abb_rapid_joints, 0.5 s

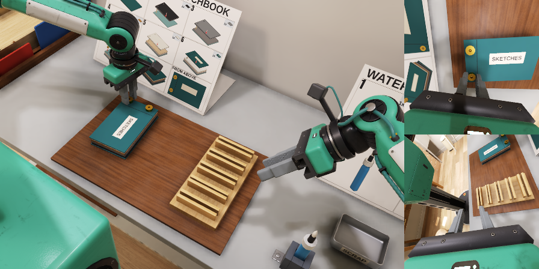R joints 111 62 -114 109 -35 76 -55, 465 -223 215, -39 62 -68, 91 15 -39, 36. L joints 100 44 -114 106 92 -72 146, 566 220 59, 0 0 -100, -100 8 0, 18. Torso joints 558. Base. Camera 44 -311 771, 57 32 -76, 56 -83 7
T_ROB_R: MoveAbsJ [111.2,61.7,-113.6,108.5,-34.6,76.0,-55.4], vmax, fine, tool0;
T_ROB_R: g_MoveTo 36.2;
T_ROB_L: MoveAbsJ [100.0,44.0,-113.6,105.8,92.2,-72.1,145.6], vmax, fine, tool0;
T_ROB_L: g_MoveTo 18.4;
Set_torso [557.6];
Set_base [0.0,0.0,0.0];

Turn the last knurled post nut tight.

T_ROB_L: MoveAbsJ [99.7,44.2,-113.0,105.8,92.0,-72.4,104.3], vmax, fine, tool0;
T_ROB_L: g_MoveTo 15.2;
